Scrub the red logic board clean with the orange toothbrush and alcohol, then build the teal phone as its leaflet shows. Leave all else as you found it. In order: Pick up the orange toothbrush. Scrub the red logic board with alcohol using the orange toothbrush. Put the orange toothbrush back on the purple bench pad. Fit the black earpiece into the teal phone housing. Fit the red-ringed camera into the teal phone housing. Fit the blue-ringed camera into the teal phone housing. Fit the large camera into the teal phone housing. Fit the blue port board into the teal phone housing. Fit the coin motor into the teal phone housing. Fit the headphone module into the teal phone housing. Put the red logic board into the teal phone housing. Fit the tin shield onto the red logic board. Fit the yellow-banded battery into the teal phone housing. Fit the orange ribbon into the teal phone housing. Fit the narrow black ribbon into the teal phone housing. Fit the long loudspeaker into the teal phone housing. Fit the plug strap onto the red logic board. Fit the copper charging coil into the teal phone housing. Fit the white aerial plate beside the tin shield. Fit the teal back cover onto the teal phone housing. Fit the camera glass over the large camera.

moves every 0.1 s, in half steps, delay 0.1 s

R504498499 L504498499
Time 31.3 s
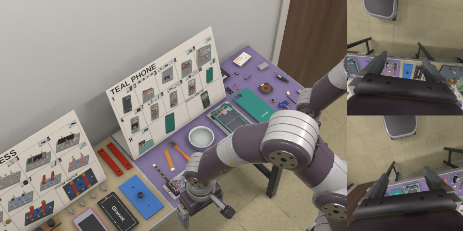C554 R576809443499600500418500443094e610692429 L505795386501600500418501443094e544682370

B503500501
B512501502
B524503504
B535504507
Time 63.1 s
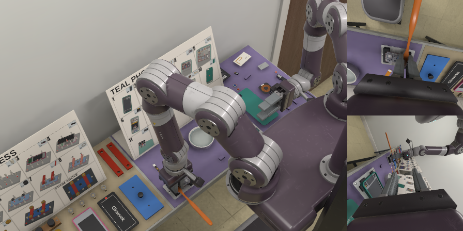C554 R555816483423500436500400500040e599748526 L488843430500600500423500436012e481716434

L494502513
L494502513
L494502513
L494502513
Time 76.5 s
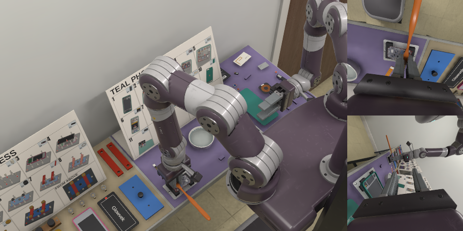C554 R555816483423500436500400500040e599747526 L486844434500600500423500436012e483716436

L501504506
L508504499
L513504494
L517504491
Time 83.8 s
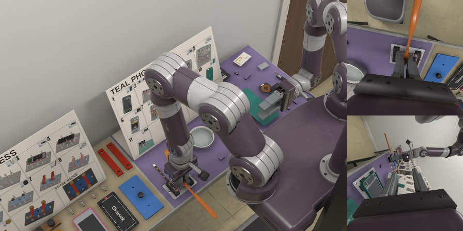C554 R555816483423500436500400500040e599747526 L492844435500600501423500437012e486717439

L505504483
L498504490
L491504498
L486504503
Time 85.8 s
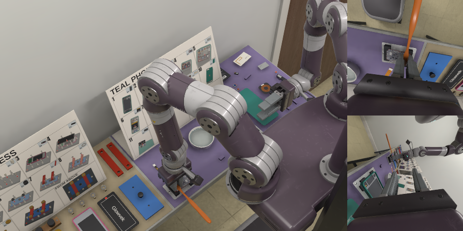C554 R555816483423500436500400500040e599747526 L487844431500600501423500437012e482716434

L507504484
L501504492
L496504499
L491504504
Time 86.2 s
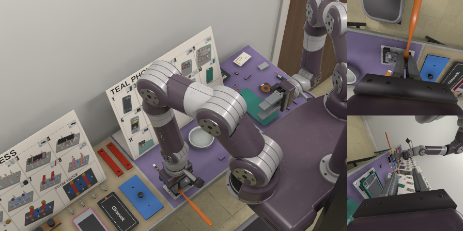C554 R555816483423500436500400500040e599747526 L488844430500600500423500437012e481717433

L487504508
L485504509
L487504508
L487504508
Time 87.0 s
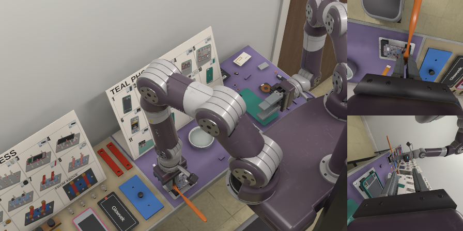C554 R555816483423500436500400500040e599747526 L483844433500600500423500436012e481716434

hold
L500502500
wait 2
L503502495
L507504493
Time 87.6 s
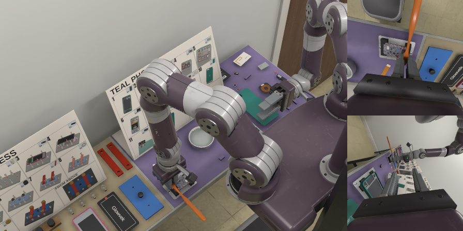C554 R555816483423500436500400500040e599747526 L483844434500600500423500436012e481716434

L512504488
L514504485
L514504487
L514504487
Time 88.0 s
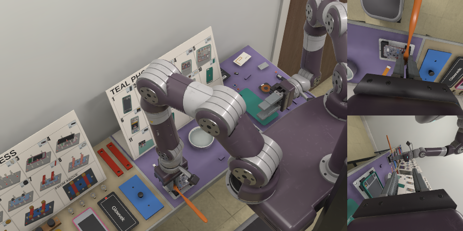C554 R555816483423500436500400500040e599747526 L484844432500600500423500436012e481716433

L514504487
L514504487
L514504487
L512504490
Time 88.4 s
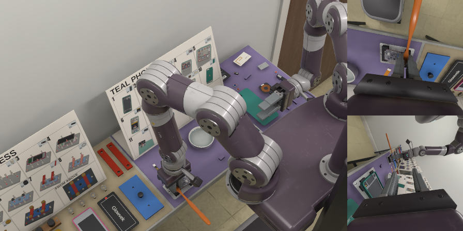C554 R555816483423500436500400500040e599747526 L487844430500600500423500437012e481716433

L507504497
L503504506
L498504511
L496504513
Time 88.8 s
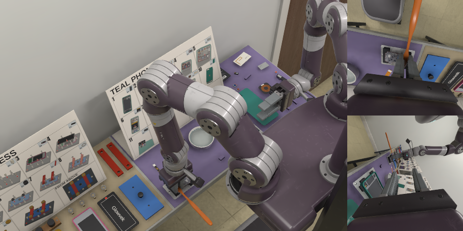C554 R555816483423500436500400500040e599747526 L488844430500600500423500436012e482717433

L494504513
L494504513
L494504513
L494504513
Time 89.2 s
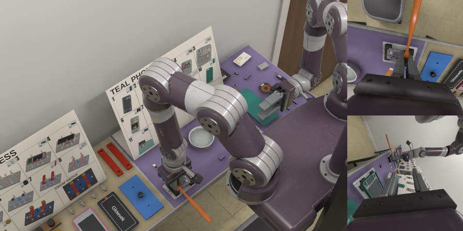C554 R555816483423500436500400500040e599747526 L487844433500600500423500437012e483716435

L496504513
L496504511
L501504506
L508504499
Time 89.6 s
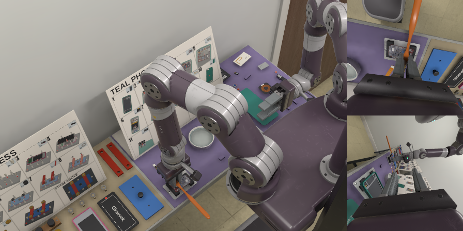C554 R555816483423500436500400500040e599747526 L486844435500600500423500436012e484716437

L513504494
L515504491
L516504489
L518504488
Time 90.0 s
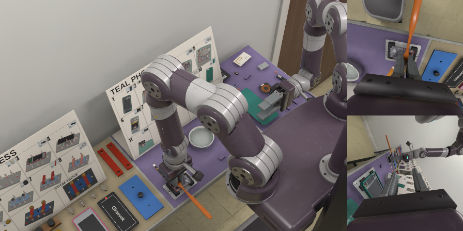C554 R555816483423500436500400500040e599747526 L488844435500600500423500437012e484716437

L517504491
L517504491
L517504491
L515504491
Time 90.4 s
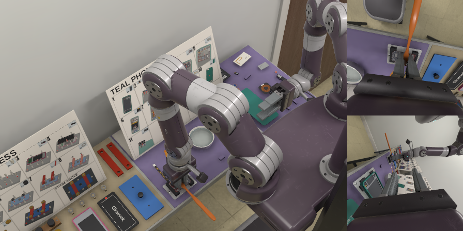C554 R555816483423500436500400500040e599747526 L491844434500600500423500436012e485717437

L508504499
L503504506
L500504510
L497504515
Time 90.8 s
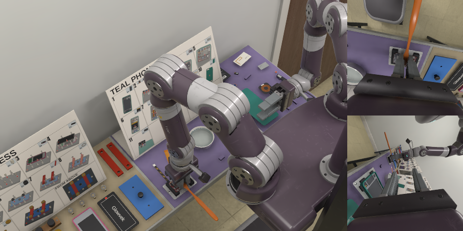C554 R555816483423500436500400500040e599747526 L492844434500600500423500436012e486717438

L497504515
L495504515
L495504515
L494504513
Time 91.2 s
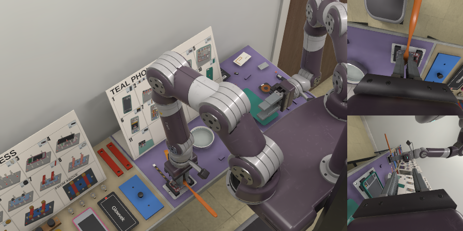C554 R555816483423500436500400500040e599747526 L492844437500600500423500437012e487717440

L496504513
L496504513
L501504506
L507504497
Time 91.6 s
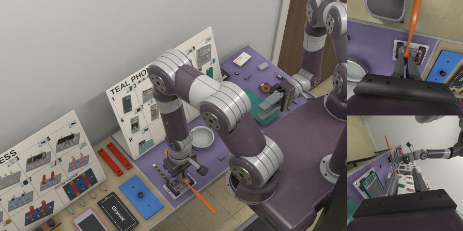C554 R555816483423500436500400500040e599747526 L491844440500600500423500437012e488716442

L513504492
L516504489
L516504489
L516504489
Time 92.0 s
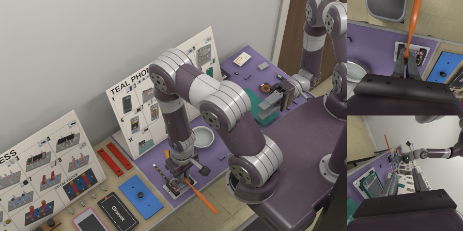C554 R555816483423500436500400500040e599747526 L493844439500600500423500437012e488716442

L514504489
L514504487
L514504487
L512504490
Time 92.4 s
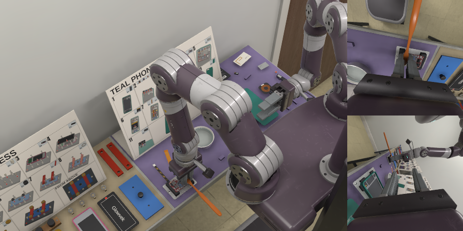C554 R555816483423500436500400500040e599747526 L495844437499600500423500437012e489717442

L507504497
L501504504
L496504509
L494504513
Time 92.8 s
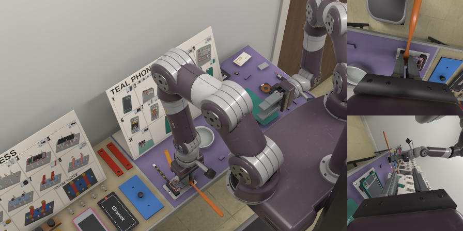C554 R555816483423500436500400500040e599747526 L496844437500600500423500436012e490717443

L492504514
L492504512
L492504512
L492504512
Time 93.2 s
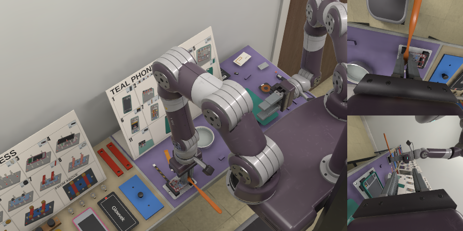C554 R555816483423500436500400500040e599747526 L495844440500600500423500436012e490717444

L492504512
L492504510
L493504507
hold
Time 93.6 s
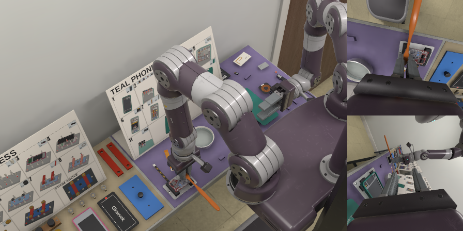C554 R555816483423500436500400500040e599747526 L494844442500600500423500436012e491716445

hold
hold
L500486500
L501470506
L514466532495500497500
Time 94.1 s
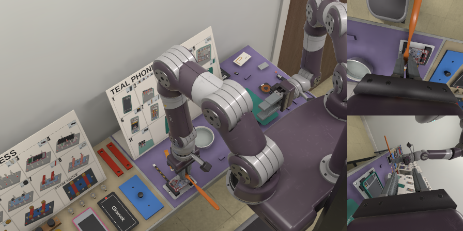C554 R555816483423500436500400500040e599747526 L493843442500600500423500437012e491715444

L523472561490500492500
L531480580488500490500
L530488586488500488500e546502540
L529492588490500488500e541512537
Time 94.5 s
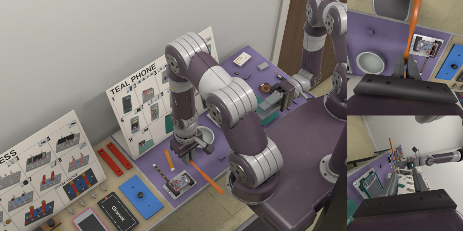C554 R555816483423500436500400500040e599747526 L498837454504600494423499436012e499710451

L533492588490500488500e534518539
L532490584490500490500
L529494578490500490500
L520504555494500491500
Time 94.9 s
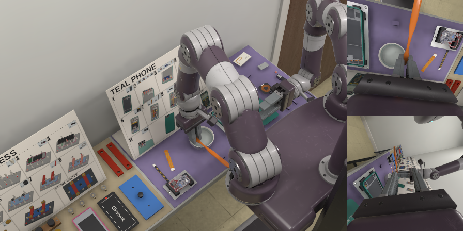C554 R555816483423500436499400500040e599747526 L504836472511598485423499436012e508713459

L512514530497500494500
L504510511
L502502502
hold
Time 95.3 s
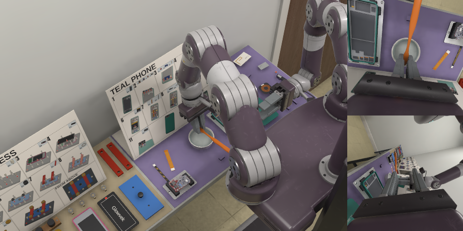C554 R555816483423500436500400500040e600747526 L507838481515597481423500437012e510719464

hold
hold
L499514494
L500528490
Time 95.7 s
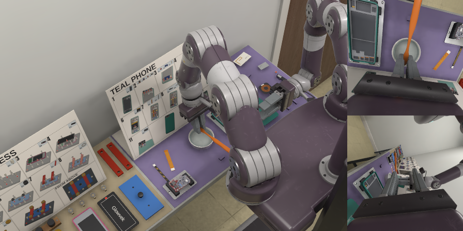C554 R555816483423500436500400500040e600747526 L507838481515597481423500436012e510718464

L500536490
L499534494
L498522498
L500508498
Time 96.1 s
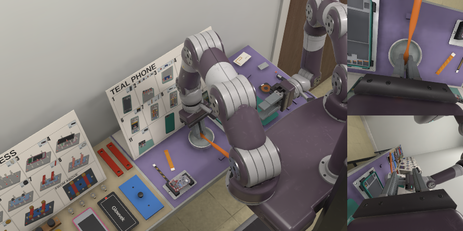C554 R555816483423500436500400500040e599747526 L507845480516597481423500436012e508724466

L502500500
L504494501
L502478500
L499462496
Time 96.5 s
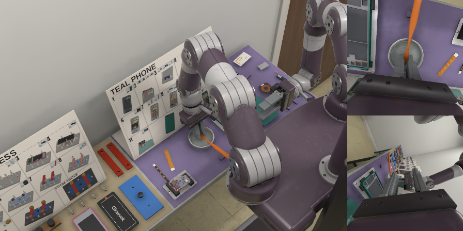C554 R555816483423500436500400500040e600747526 L507846480515597481423500436012e509725466

L497458494
L499462496
L500478498
L500492498
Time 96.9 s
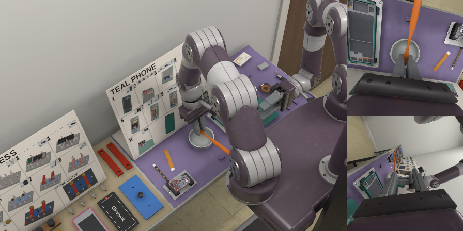C554 R555816483423500436500400500040e599747526 L507838480515597482423500436012e509718463

hold
hold
hold
L494500479502500502500
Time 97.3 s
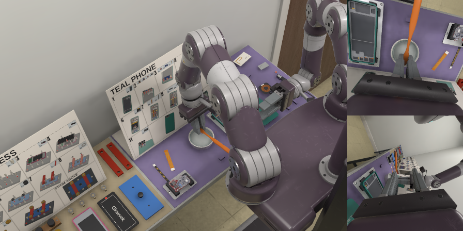C554 R555816483423500436500400500040e599747526 L507837480515597481423500436012e509718463

L486500458507500505500
L475500433510500508500
L466498415512500510500
L464498405512500512500
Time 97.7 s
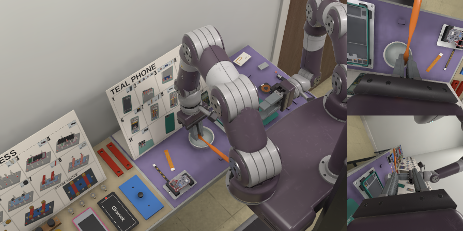C554 R555816483423500436500400500040e599747526 L504837472512598486423500436012e507714459

L464500403512500512500
L464500405512500512500
L467502411510500512500e454494450
L480512437508500509500e458508471
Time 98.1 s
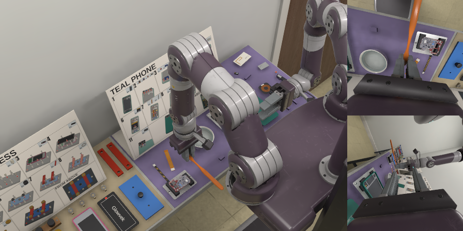C554 R555816483423500436500400500040e599747526 L496837452504600496423501437012e499710447

L493522463505500503500e466522494
L495516485
hold
hold
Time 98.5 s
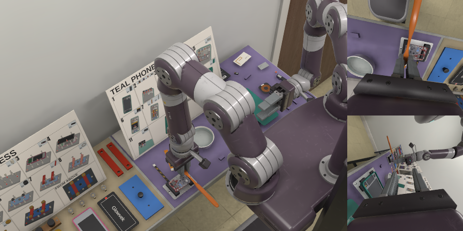C554 R555816483423500436499400500040e599747526 L493840443501600500423500437012e492713443

hold
hold
hold
L502508498
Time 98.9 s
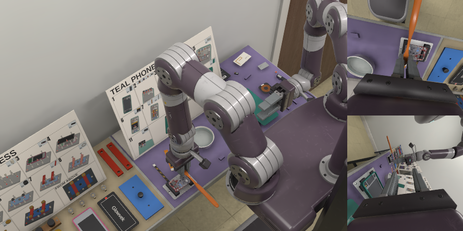C554 R555816483423500436500400500040e599747526 L493840443500600500423500436012e492713443

L503516495
L503518495500500502500
L504512497
L502506498
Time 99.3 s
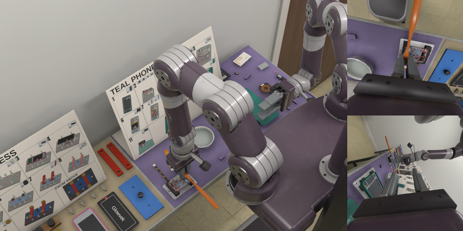C554 R555816483423500436500400500040e599747526 L493843442500600500423500437012e491716444

hold
hold
L502502498
L502504498
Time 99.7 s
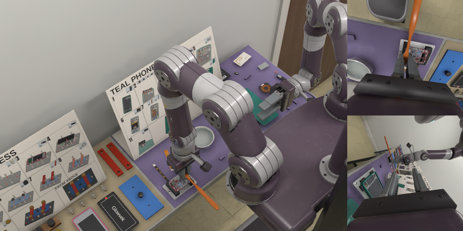C554 R555816483423500436500400500040e599747526 L493844442500600500423500437012e491716444

hold
hold
hold
L503504493
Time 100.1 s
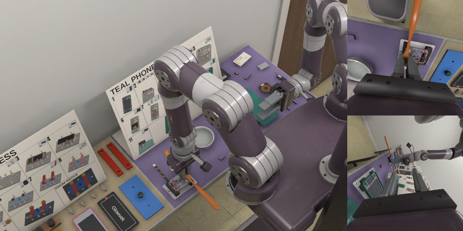C554 R555816483423500436500400500040e599747526 L493844442500600500423500436012e491716444

L506504491
L510504486
L511504484
L509504484
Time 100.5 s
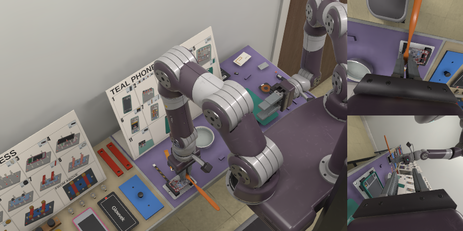C554 R555816483423500436500400500040e599747526 L494844442499600500423500437012e491716444

L507504484
L507504484
L509504482
L507504482
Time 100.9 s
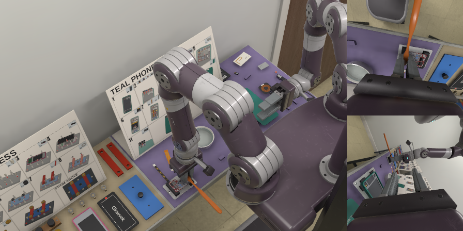C554 R555816483423500436500400500040e599747526 L495844439499600500423500437012e491717443

L506504487
L501504492
L494504499
L489504504
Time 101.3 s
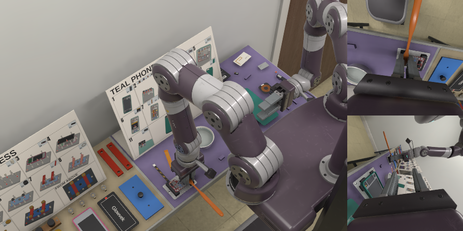C554 R555816483423500436500400500040e599747526 L496844437499600500423500437012e490717442

L485504507
L485504507
L485504507
L485504507
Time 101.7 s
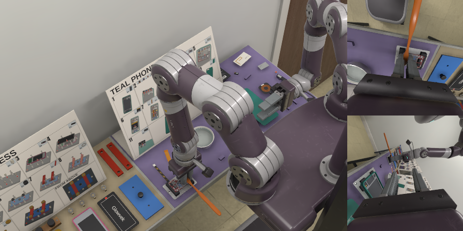C554 R555816483423500436500400500040e599747526 L494844438500600500423500437012e490717442

L487504506
L487504506
L487504505
L491504498
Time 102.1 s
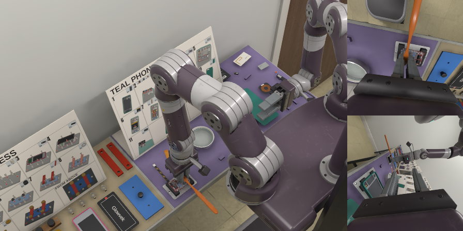C554 R555816483423500436500400500040e599747526 L492844439500600500423500437012e489716442

L498504490
L501504486
L505504483
L507504482
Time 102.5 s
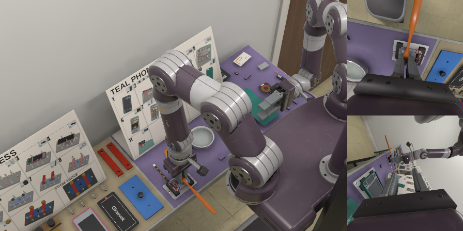C554 R555816483423500436500400500040e599747526 L491844439500600500423500436012e488716441

L507504480
L505504481
L505504483
L505504483
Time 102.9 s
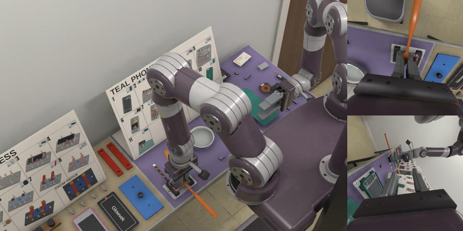C554 R555816483423500436500400500040e599747526 L492844436499600500423500437012e487717439

L503504483
L498504490
L493504497
L488504502
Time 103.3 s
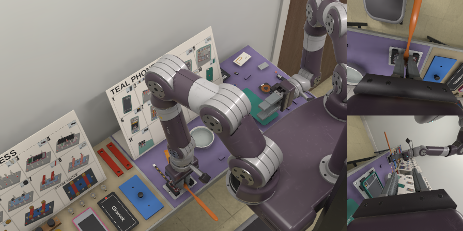C554 R555816483423500436500400500040e599747526 L492844433500600500423500437012e486717437

L485504505
L483504507
L485504507
L485504507
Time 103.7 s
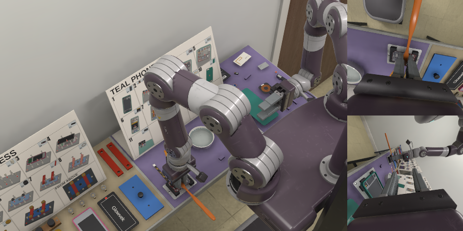C554 R555816483423500436500400500040e599747526 L490844434500600500423500437012e485717437

L485504505
L485504505
L487504505
L492504499
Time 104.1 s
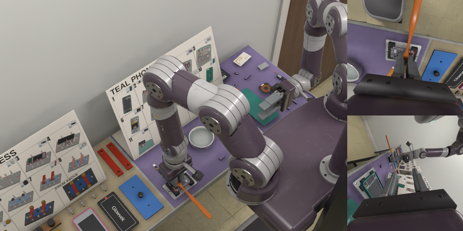C554 R555816483423500436500400500040e599747526 L487844435500600500423500437012e485716437

L498504490
L503504485
L507504482
L507504482
